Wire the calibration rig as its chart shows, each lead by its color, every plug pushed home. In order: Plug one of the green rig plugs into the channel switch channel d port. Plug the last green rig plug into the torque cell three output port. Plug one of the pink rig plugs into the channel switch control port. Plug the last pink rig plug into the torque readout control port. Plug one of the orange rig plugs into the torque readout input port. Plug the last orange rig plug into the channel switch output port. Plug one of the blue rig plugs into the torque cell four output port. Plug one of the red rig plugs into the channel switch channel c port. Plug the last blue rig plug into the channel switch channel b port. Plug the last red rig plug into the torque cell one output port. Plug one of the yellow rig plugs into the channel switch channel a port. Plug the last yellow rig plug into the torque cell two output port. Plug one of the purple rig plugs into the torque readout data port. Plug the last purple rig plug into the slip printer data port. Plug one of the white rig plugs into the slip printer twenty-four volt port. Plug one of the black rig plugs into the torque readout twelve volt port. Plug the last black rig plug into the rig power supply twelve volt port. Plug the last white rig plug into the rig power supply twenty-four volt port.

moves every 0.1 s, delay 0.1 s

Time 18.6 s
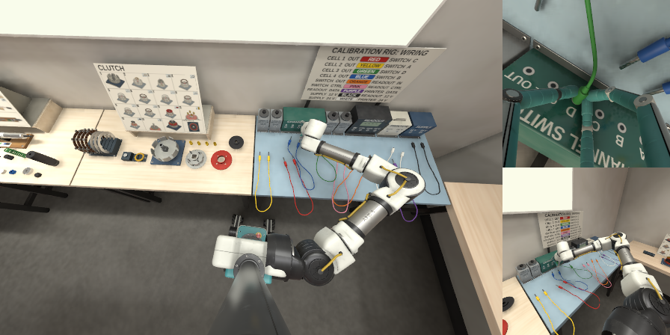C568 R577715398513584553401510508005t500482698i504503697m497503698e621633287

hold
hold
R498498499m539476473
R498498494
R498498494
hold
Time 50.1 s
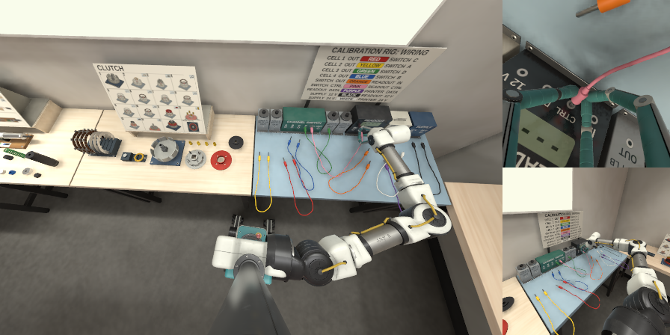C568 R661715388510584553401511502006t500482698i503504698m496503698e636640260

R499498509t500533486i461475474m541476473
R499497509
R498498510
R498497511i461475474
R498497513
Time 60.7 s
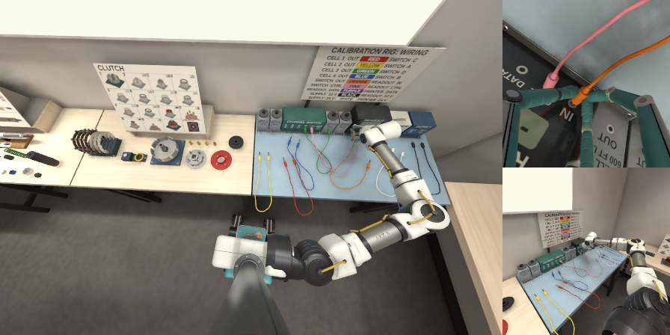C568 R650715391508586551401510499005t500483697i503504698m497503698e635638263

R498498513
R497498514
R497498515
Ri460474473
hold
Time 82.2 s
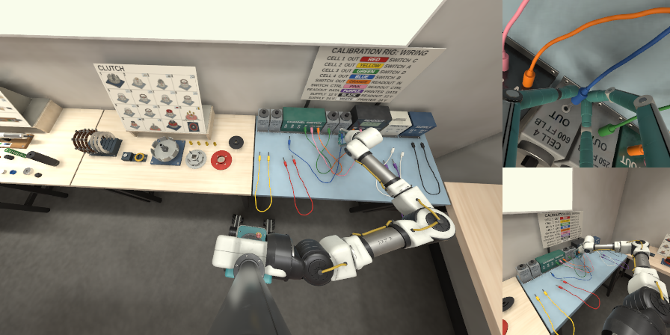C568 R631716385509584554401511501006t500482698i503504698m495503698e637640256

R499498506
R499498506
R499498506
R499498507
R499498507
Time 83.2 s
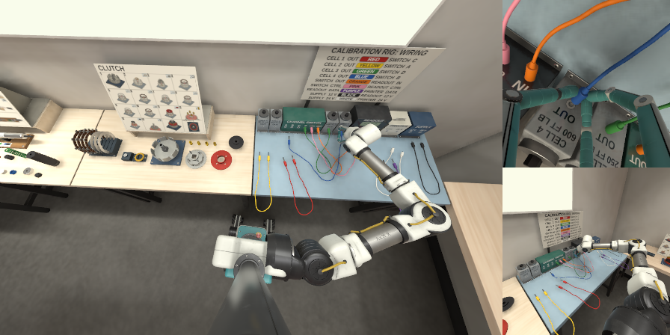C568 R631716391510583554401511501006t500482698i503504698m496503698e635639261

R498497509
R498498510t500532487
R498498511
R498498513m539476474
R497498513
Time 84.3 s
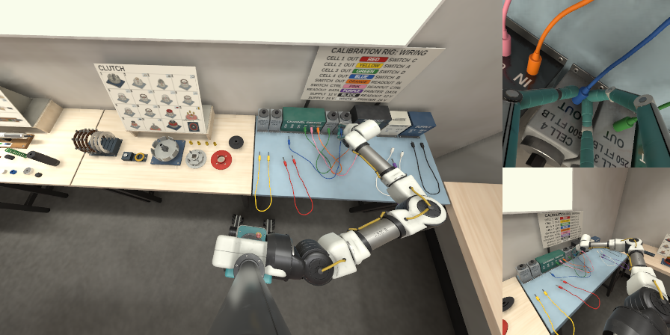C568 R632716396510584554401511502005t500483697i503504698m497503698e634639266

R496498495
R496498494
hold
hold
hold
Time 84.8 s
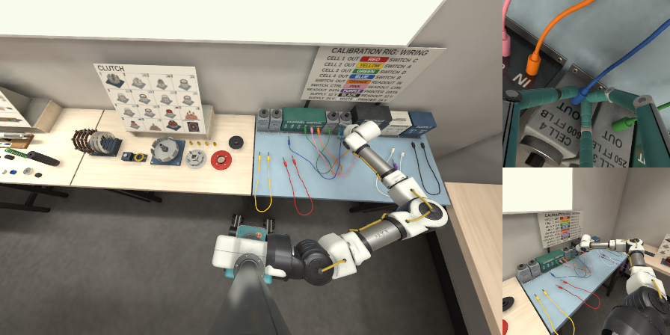C568 R631716394510583555401511501005t500482697i502503698m496503698e634639263

Rt500502498i493494497m509495497
Rt500487500i505501502m497502501
Rt500487500m497502501
Rt500486500
Rt500491501
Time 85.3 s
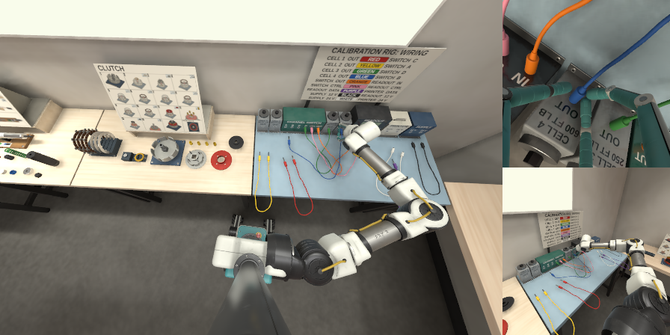C568 R631715393509583555401511501018t500469697i506504699m493504699e635639263

Rt500497501
Rt500501501
Rt500501501
hold
R499498499
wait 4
R499498499
hold
hold
R495491494e501495496
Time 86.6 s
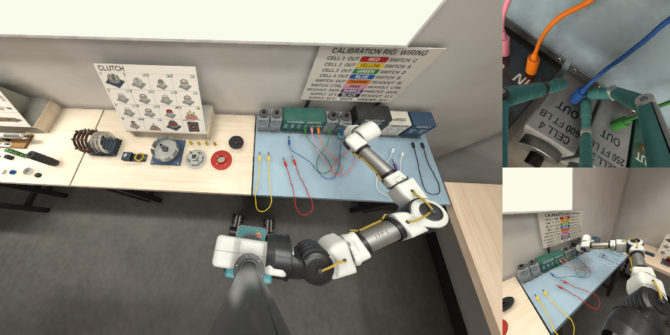C568 R631715393509583555401511501022t500464699i507504699m493504699e635639263

R489483488
R477477479500499501500
R467477473500497501500
R456481468500496502500
R450486465499496502500
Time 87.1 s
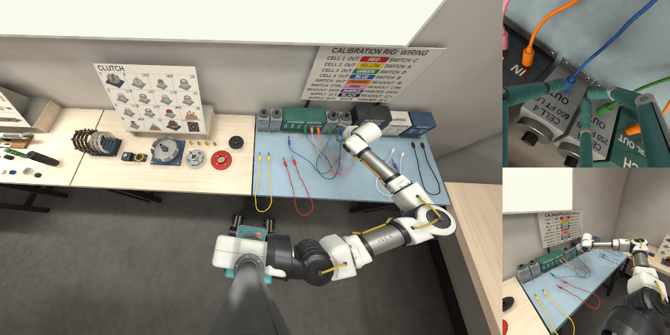C568 R624709387508583555401510499022t500464699i507504700m493504699e636637258

R445489464499496502500
R443492464499496502500
R442495464499495502500
R442497464499495503500
R442499464499495503500
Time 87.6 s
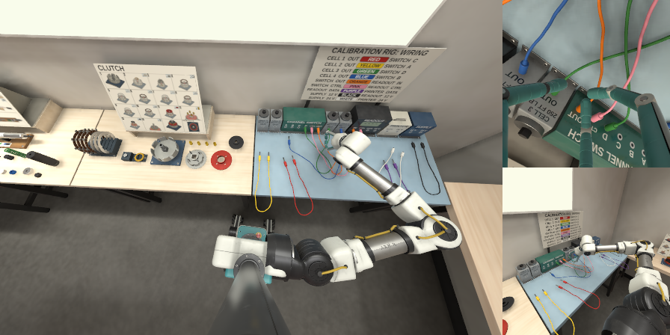C568 R603706373503584555400508494022t500464699i507504700m493504699e639639251

R442500464499495503500
R441501465499496502500e501498497
R442502465499496502500e499497500
R442504465499496502500e499497504
R443507467499495502500e498496507
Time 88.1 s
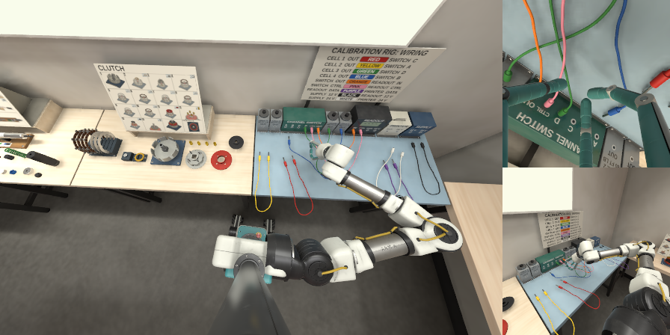C568 R580707359497584554401504488022t500464699i507504700m493504699e639639249

R450507476499495503500e495481510
R464506485499496502500e491461511
R483503491499498501500e489448504
R497501494e491458498
hold
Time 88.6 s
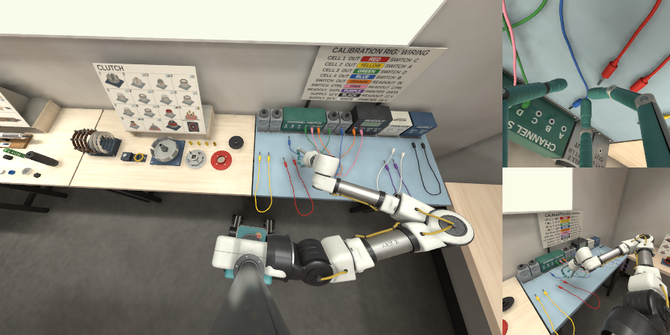C568 R564709351493584553401502483022t500464699i507504700m493504699e636629253

hold
hold
hold
hold
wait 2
R499498501 B499500500
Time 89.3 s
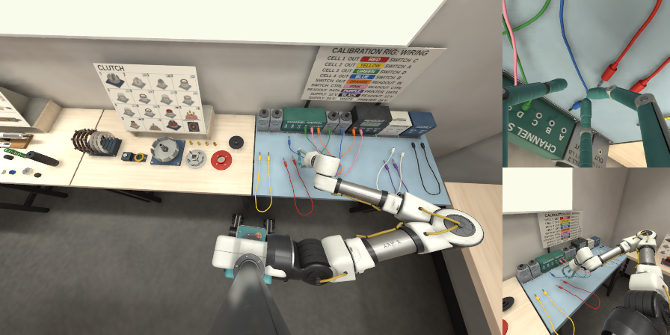C568 R565709351492585553401502483022t500464699i507504700m493504699e635623253

R499498503 B496500500
R499498506 B494500500
R500499508 B492500500
R500499511 B490500500
R501499513 B488500500
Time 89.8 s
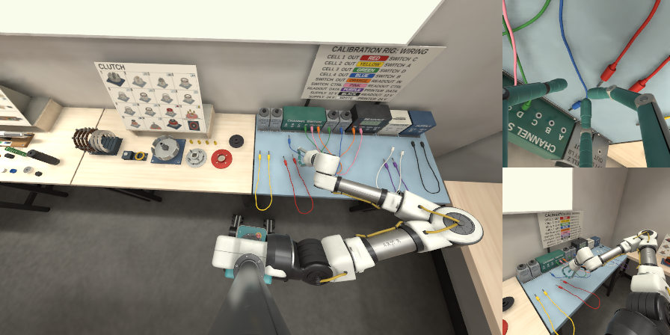C568 R566709353493585552401502483022t500464699i507504700m493504699e635622254

R500498514 B487500500
R501498516 B486500500
R502499518 B485500500
R502499519 B484500500
R502499520 B483500500
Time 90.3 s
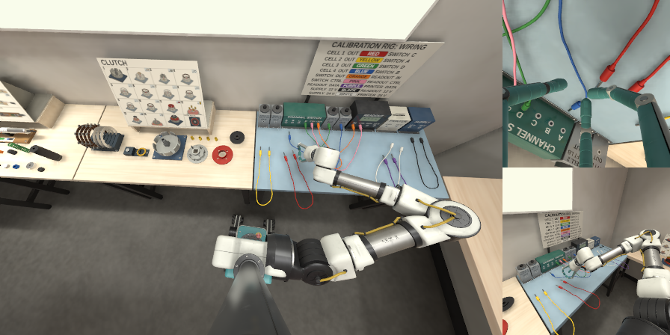C568 R567709359492585552401502483022t500464699i507504700m493504699e633620259

R502499521e493494513 B483500500
R501498521e492492513 B483500500
R501498521 B483500500
R501498519 B484500500
R501498518 B485500500
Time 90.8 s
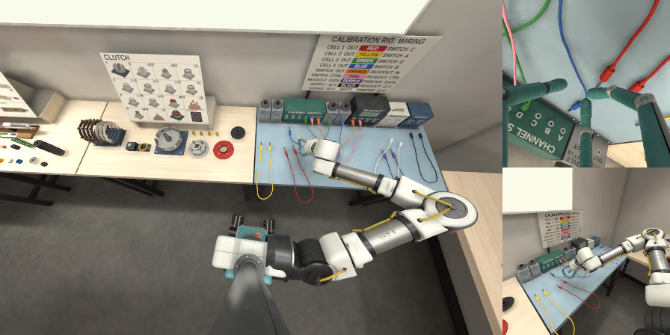C568 R568709367492585552401502483022t500464699i507504700m493504699e630617264

R502499517 B487500500
R501499515 B488500500
R501499513 B490500500
R500499511 B491500500
R500499508 B493500500
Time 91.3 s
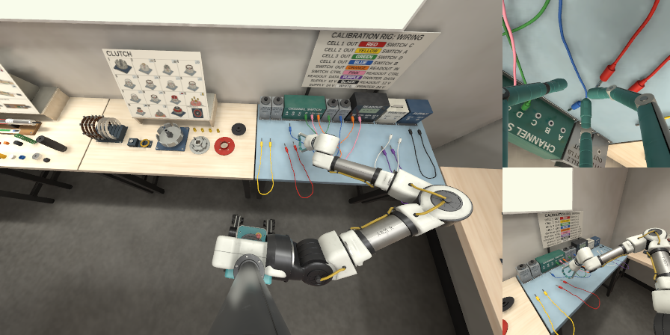C568 R568709374492585553401502483022t500464699i507504700m493504699e627615268

R500499506 B495500500
hold
hold
hold
hold
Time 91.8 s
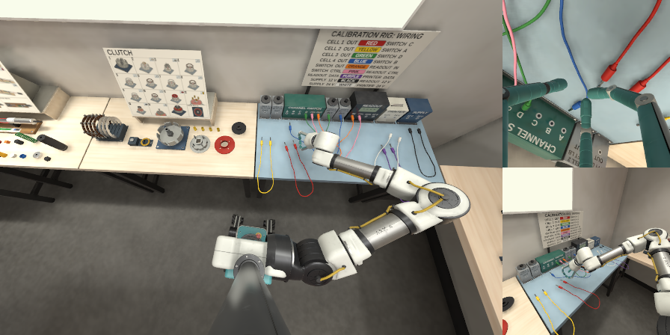C568 R569709376492585552401502483022t500464699i507504700m493504699e626615269

R498499498
R494503496500499500500e505511499
R488508492500497501500e508520499
R483516488500496501500e511532500
R481522486500495501500e511538501
R483525488500495501500e510538501
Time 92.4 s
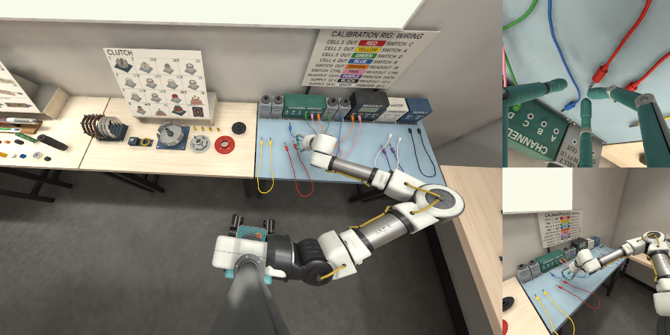C568 R565712374490585552402501480022t500464699i507504700m493504699e628620270

R488524491500496501500e509537500
R493522495500497501500e508533499
R497519497e506530499
R499517498e504525500
R499513500e504519498
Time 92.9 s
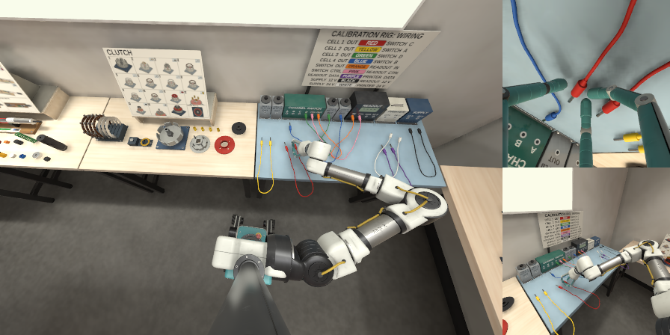C568 R561721371487585551403500476022t500464699i507504700m493504699e631633270

Re503513498
hold
Ri506501502
Ri509502503
Rt500501501i512503504
Ri515504505
Rt500505500i503501501
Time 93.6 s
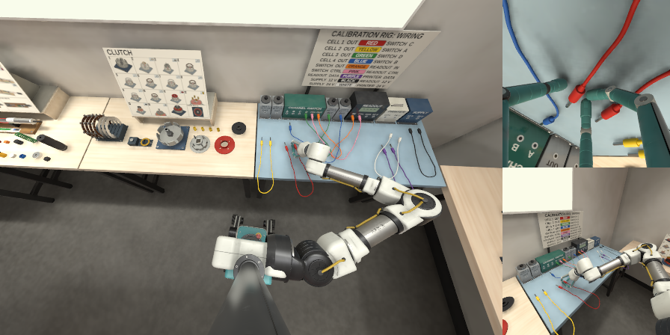C568 R561723371487585552403500475021t500465700i505503698m492504699e632637270

Rt500510499
Rt500513499
Rt500512500
Rt500511500
Rt500499500i502500501m501500500
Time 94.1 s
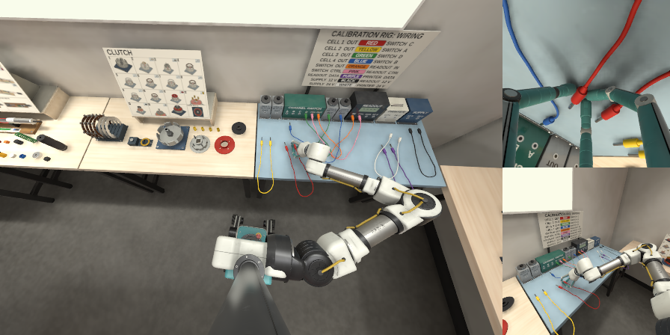C568 R562723371487585552403500475011t500479699i505504698m492504699e632637270

Rt500511495i485490493m517490492
Rt500524490i470481483m533481482
Rt500535485i461476474m542476473
Rt500533486
R499496499
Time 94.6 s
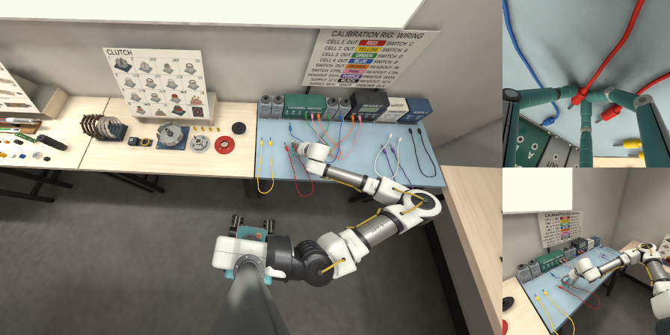C568 R561724371487585552403500475005t500482697i502503697m496503698e632638270

R499488500
R500478504500501499500t500529489i465478478m537478477
R500467511501503498500t500521493i474483485m529483484
R502463522501505497500
R505466535500507497500t500522493
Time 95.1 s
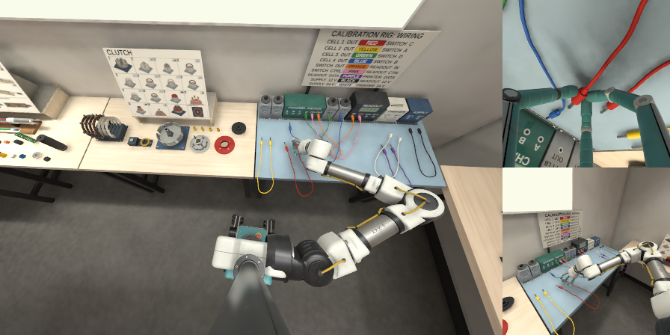C568 R562717373488585552403501477006t500482697i503503697m495503698e631635270

R507473547500507497500e480480529
R509482554500508497500
R510490557501508496500
R510497558501508496500
R510503556501507496500
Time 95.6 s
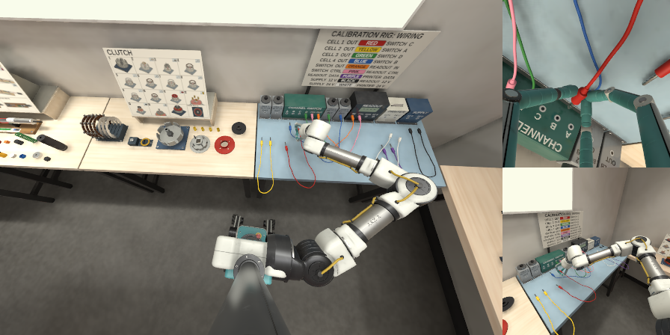C568 R566710392497585552401505487006t500481698i503503697m495503698e623628281

R508507552501507497500e471503536
R506510543501507497500t500524491i471482483m531482482
R503512532501508497500t500522492i473483485m529483484
R501510520501506497500
R500506510
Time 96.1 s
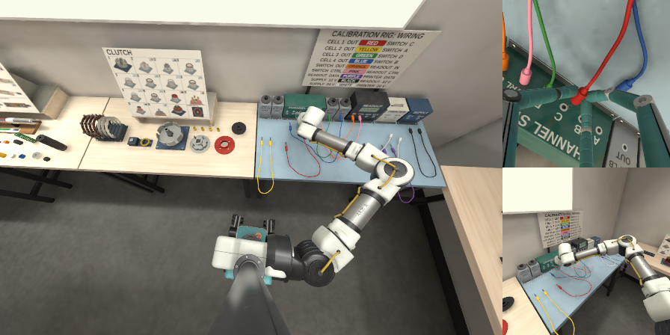C568 R570713410506585552400509497006t500481697i502503697m495503698e612629294

R500502503
R499500500501501499500
hold
hold
hold
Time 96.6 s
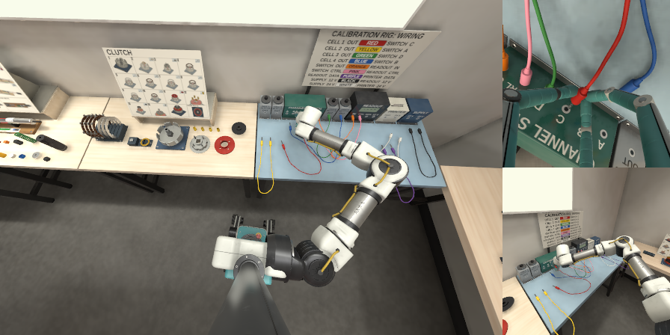C568 R570714412509584553401511499006t500481697i502503697m495503698e610630297

hold
hold
hold
R499499500500502500500
R498499502501504500500
R498499504501505500500
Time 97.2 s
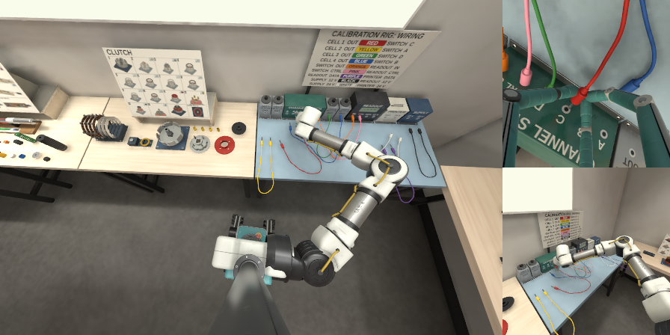C568 R570715412509584553401511500006t500481697i502503697m495503698e610630297

R498499505
R499498506
R499498506
R499497507500500500500
R499498507
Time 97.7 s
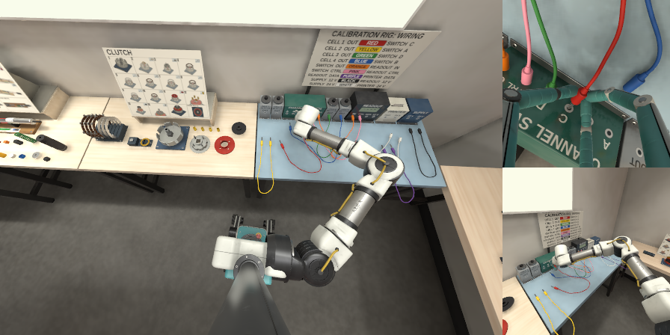C568 R570715415511584553401511504006t500481697i503503697m495503698e608631299

R499498507
R499498507
R499498507
R499498507t500523492i472482484m530483483
R499499508t500527490i468480480m534480480
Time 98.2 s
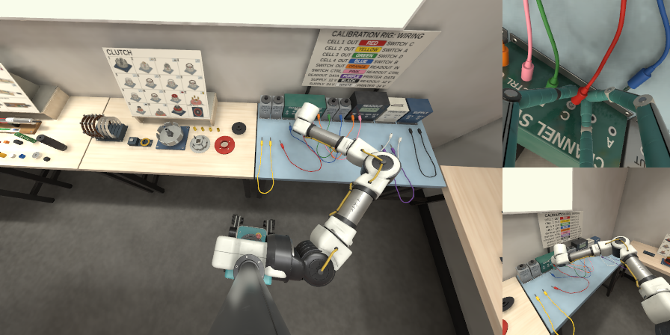C568 R570714418511584553401510504006t500481697i503503698m496503698e606631301

R499499509t500531488i464478477m538478476
R500499508t500533486i461476474m540477473
R500498508
R500498510t500532487m539477474
R499498511
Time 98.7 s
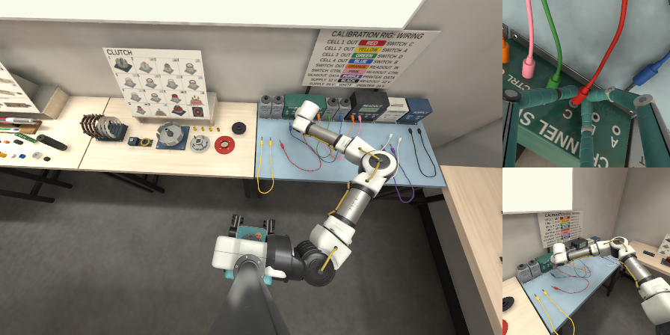C568 R571715420511584553401510505005t500482697i503503698m497503698e605632303

R499498512
R499499512
hold
hold
hold
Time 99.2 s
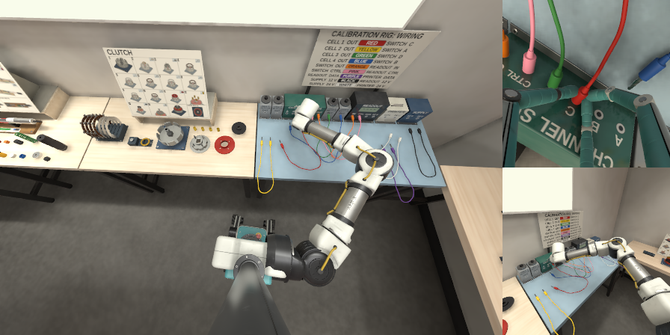C568 R571715423511584553401510505005t500482697i504503698m497503698e603632305

R498498499e501498499
R498498494e504496496
R498498493
hold
hold
hold
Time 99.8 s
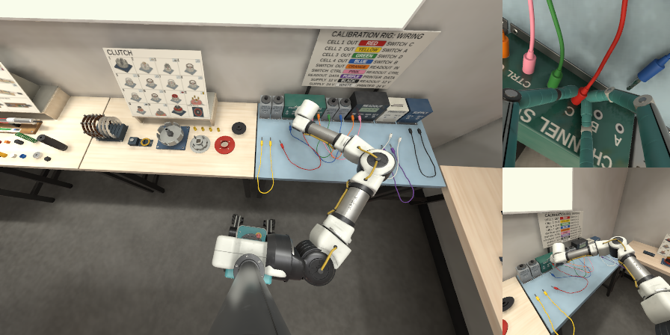C568 R571715422511584553401510504005t500482697i502503697m496503698e603632303

hold
Rt500486500i505501502m497502501
Rt500487500
Rt500487500m497502501
Rt500488501
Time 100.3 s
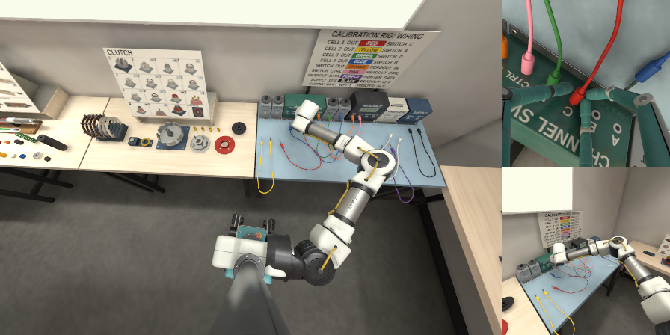C568 R570715421511584553401510504016t500471697i506504699m493504699e604632303

Rt500495502
hold
Rt500501502
Rt500502502
Rt500501502
hold
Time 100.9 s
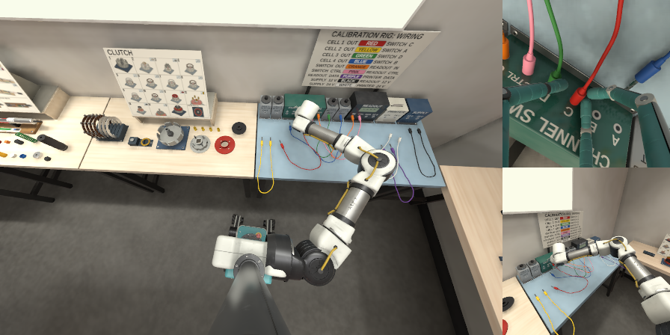C568 R571715421511584553401510504021t500466700i507504699m493504699e604632303

Rt500499499
Rt500498498
Rt500497497
hold
R498493497t500498500
R496484492t500499502
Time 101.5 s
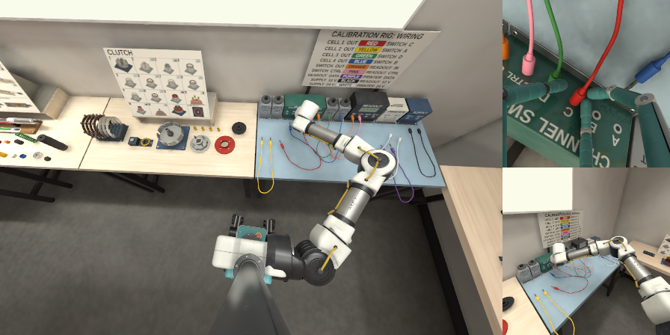C568 R571715421511584553401510504022t500465698i507504699m493504699e604632303

R489476483500500501500t500501503
R479475472500499503500t500501501
R470483465500498505500
R465497462499497506500
R467510466499497506500e511503491
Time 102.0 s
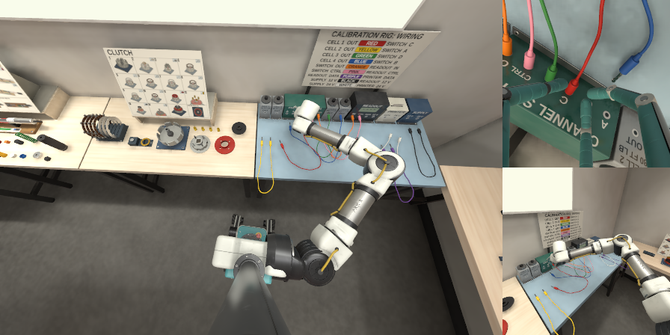C568 R566708415509584553400508503022t500464700i507504699m493504699e608628299

R475518475499497506500
R485518484499498505500
hold
R496505496
hold
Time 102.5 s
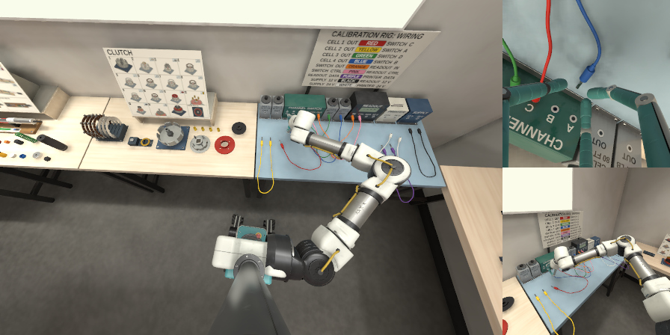C568 R556713405501585553400501500022t500464700i507504699m493504699e611630296

hold
hold
R499510499501501500500
R498521499
R499527499
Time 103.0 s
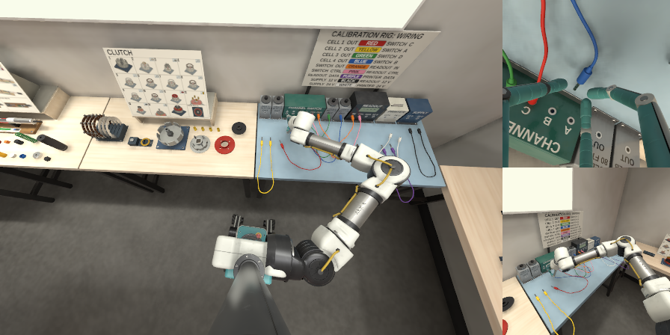C568 R556715405500585553400500500022t500464700i507504699m493504699e611630297

R499524499
R499518499
R499513498
R499508499
R499504499i502501501
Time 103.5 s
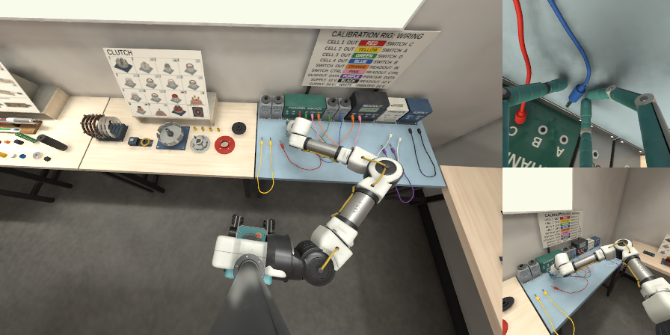C568 R556724405501585553400500501021t500464700i505504698m492504699e611636298

Ri506502503
Ri509502504
Ri512503505
Ri514504505
Rt500506500i503501501
Rt500511500
Rt500512500
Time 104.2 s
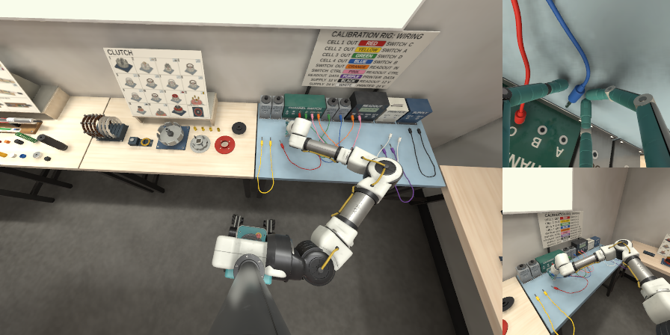C568 R556724405501584554400500501018t500468700i504503698m492504699e611636298

Rt500512500
Rt500512500
Rt500512500
Rt500506497i493494497m509495496
Rt500518492i476484487m526484487
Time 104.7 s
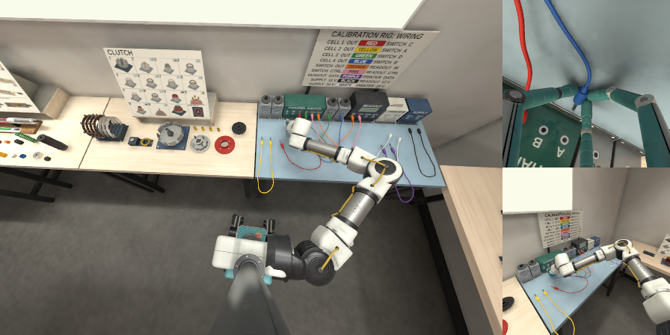C568 R556724406501584554400501501011t500481701i505505699m492506699e611636299

Rt500530486i462476476m539476476
Rt500533486i461476475m539477475
R499497498t500533486i462476474m540477474
R499489499t500533486i462476474m540476474e501494498
R499477500e499485498
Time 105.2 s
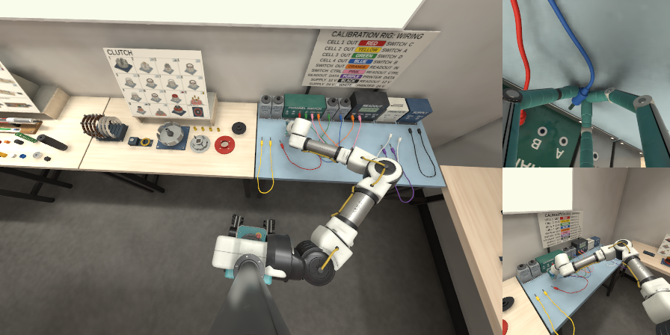C568 R556724405501585553400500501006t500483698i502504698m495504698e611636298

R500464502500500498500t500526490i470480481m532480481
R503463507500499496500t500522492i474482484m528483484
R509472516500499494500
R512487521500499493500
R510501521500499493500
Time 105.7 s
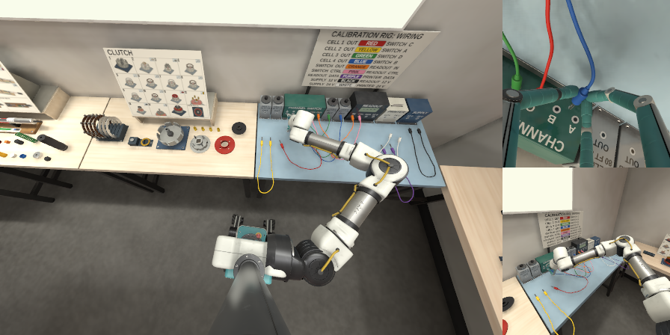C568 R558713408504585553400504500006t500482698i502504698m495504698e610630298

R505507515500499494500
hold
R500502503
hold
hold
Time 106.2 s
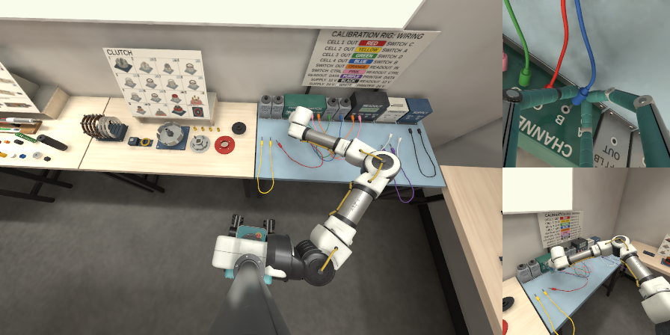C568 R560715413508584553401510499006t500482698i502504698m495504698e606630301

hold
R499499499500501500500
R498498501501504500500
R497498504501507500500
R497498506
R498498507500504500500
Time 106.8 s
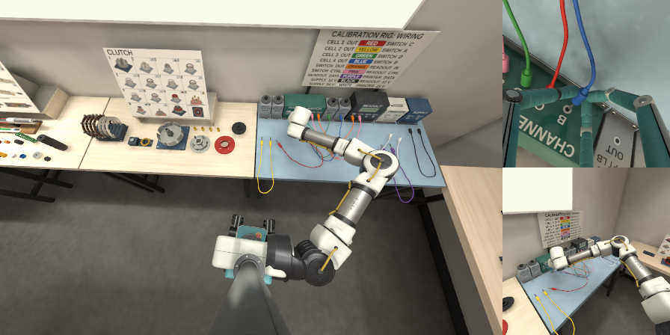C568 R560715414510584553401510504006t500482698i502504698m495504698e605631302

R499499506
R500498506
R499499506
R499498506
R499499507
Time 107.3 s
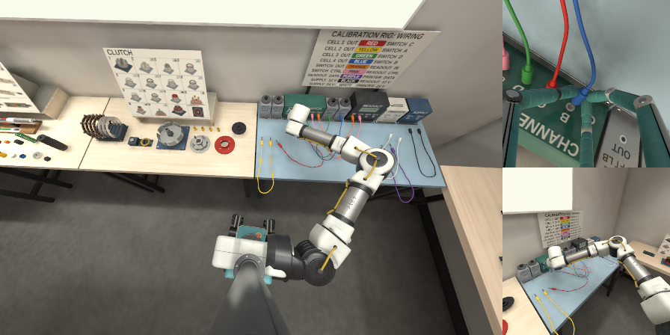C568 R560715417511584553401510506006t500482698i502504698m495504698e602631304

R499498507
R499498507
R499498508t500524491i471481482m531482482
R499498509t500528489i467479479m534479479
R499499509t500531487i463476476m538477476
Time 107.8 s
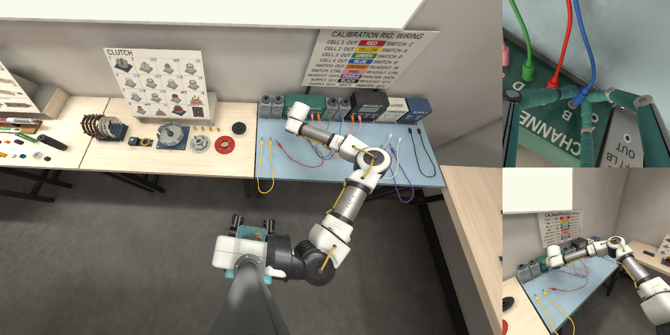C568 R561715420512584553401510506006t500482698i503504698m495504698e601632306

R500498508t500533486i461475474m540476474
R499498510e492500506
R499498511
R499497512
R499498513
